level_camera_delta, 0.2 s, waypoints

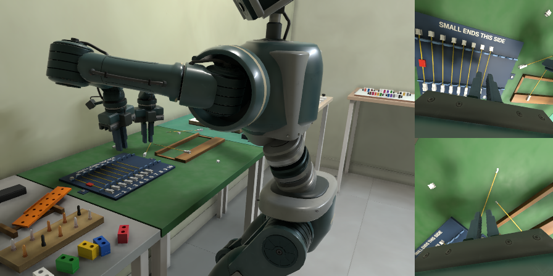R -206 402 1222, 0 100 -1, 85 1 52, 12. L -257 364 1033, 7 99 12, 49 -14 86, 12. Base. Camera 446, 1 30 95, 100 -4 0

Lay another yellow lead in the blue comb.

R500500501500455500500 L515476472514500491500 B500500500
